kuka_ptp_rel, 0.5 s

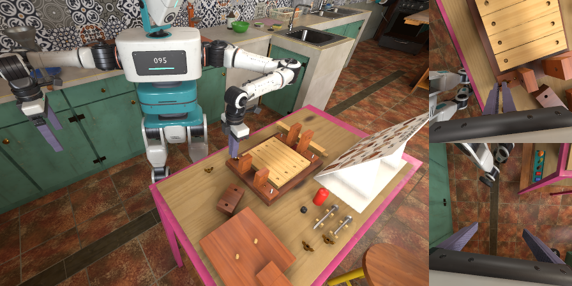R joints 103 85 -88 121 -81 102 -77, 339 -389 176, 0 0 -100, 92 40 0, 128. L joints 84 61 -87 119 85 -91 -13, 393 268 78, 1 3 -100, 94 33 2, 9. Torso joints 382. Base. Camera 971 121 678, -73 9 -68, 11 99 1

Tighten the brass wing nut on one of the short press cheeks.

R: PTP_REL {A1 0.08, A2 0.21, A3 0.07, A4 0.39, A5 0.03, A6 0.03, A7 0.18}
L: PTP_REL {A1 0.53, A2 0.19, A3 0.33, A4 0.53, A5 -0.04, A6 -1.30, A7 1.36}
L: GRIP(0.0)
